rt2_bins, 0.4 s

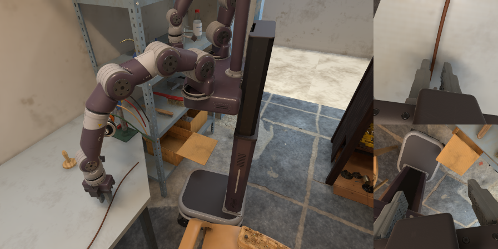R 237 -58 1139, 0 0 -100, 57 -82 0, 94. L 323 565 852, -1 -1 -100, 98 21 -1, 20. Base. Camera -148 929 1599, 26 -74 -62, -95 -31 -3

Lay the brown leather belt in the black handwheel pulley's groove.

0 128 128 128 128 128 128 0 128 128 125 128 129 129 202 128 128 128
